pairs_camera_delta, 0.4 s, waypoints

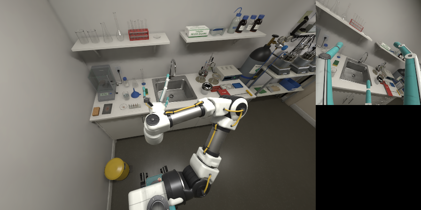R 11 -100 625, 9 -75 66, 99 2 -11, 175, tips 0 -96 200, 83 48 200, -83 48 200. Base. Head -14 53. Camera 1041, 0 -61 -80

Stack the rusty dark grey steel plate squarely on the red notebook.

position x=+7 y=-2 z=+2 rotation rx=-0.1 ry=-0.2 rz=+0.2 | base forward=+95 left=-24 turn_left=+7.8
